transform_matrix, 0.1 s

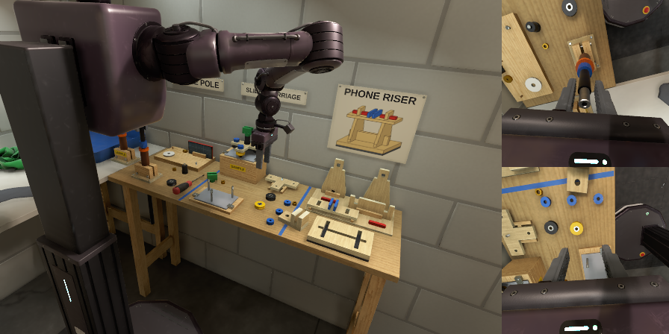R 402 -299 211, 0 0 -100, -100 5 0, 50. L 391 257 234, 0 0 -100, -93 36 0, 28. Base. Camera -466 -650 649, 82 37 -44, 44 -90 5
right matrix: -0.047 -0.999 0.000 0.402 -0.999 0.047 -0.003 -0.299 0.003 0.000 -1.000 0.211; gripper: 0.050
left matrix: -0.358 -0.934 -0.004 0.391 -0.934 0.358 -0.002 0.257 0.004 0.003 -1.000 0.234; gripper: 0.028
base: 0.000 0.000 0.000

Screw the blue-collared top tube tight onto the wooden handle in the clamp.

left matrix: 0.140 -0.990 -0.004 0.392 -0.990 -0.140 -0.004 0.257 0.004 0.004 -1.000 0.234
